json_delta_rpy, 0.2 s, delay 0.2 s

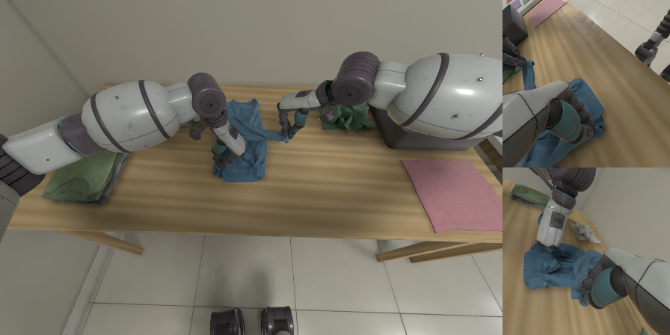R 635 -164 921, 1 0 -100, 71 71 1, 0, tips 21 48 154, 31 63 155, 6 60 155. L 586 68 841, 5 43 -90, 11 89 44, 0, tips 20 -45 154, 30 -61 155, 5 -59 154. Base. Head -5 57. Camera 203 -5 1385, 54 -4 -84, -8 -100 0

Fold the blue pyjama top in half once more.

{"left": {"position": {"x": -1.1, "y": -4.9, "z": -5.8}, "rotation": {"roll": 3.9, "pitch": -0.1, "yaw": 0.0}}}
